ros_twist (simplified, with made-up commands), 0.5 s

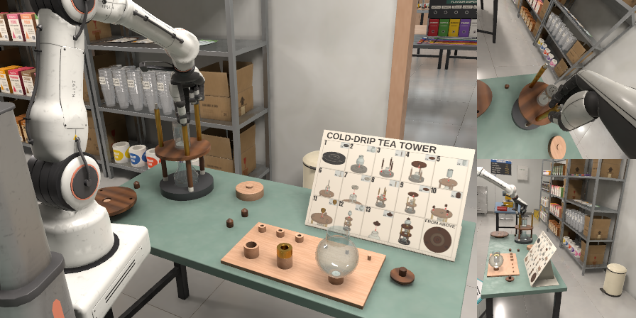R 650 -39 296, 2 0 -100, 94 34 2, 7, tips 22 51 176, 33 78 178, 9 79 178, -14 60 80, -31 59 72. Camera -640 -561 731, 89 24 -39, 23 -97 -5

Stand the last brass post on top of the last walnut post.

twist: {linear: {x: 0.000, y: 0.000, z: -0.001}, angular: {x: 0.00, y: 0.00, z: 0.00}}
gripper: {position: 0.011}
thumb: {thumb_x: -0.001, thumb_y: -0.028, thumb_z: 0.008}
index: {index_x: 0.002, index_y: 0.019, index_z: 0.006}
middle: {middle_x: -0.001, middle_y: 0.017, middle_z: 0.007}
ring: {ring_x: 0.000, ring_y: 0.000, ring_z: 0.000}
little: {little_x: 0.000, little_y: 0.000, little_z: 0.000}
